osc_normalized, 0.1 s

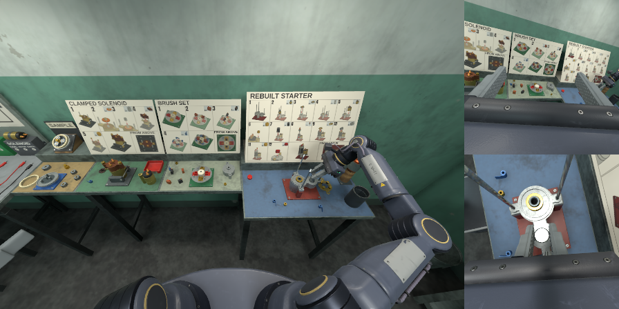R 546 -382 121, 6 51 -86, 99 -13 -1, 22. L 160 385 455, 95 -30 -7, -28 -94 20, 110. Base. Head 0 45. Camera 52 -1 746, 71 0 -71, 0 -100 0

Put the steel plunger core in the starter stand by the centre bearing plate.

[-0.001, 0.000, -0.036, 0.000, 0.000, 0.000, 1.00, 0.000, 0.000, 0.000, 0.000, 0.000, 0.000, -1.00, 0.000, 0.000, 0.000, 0.000, 0.000]
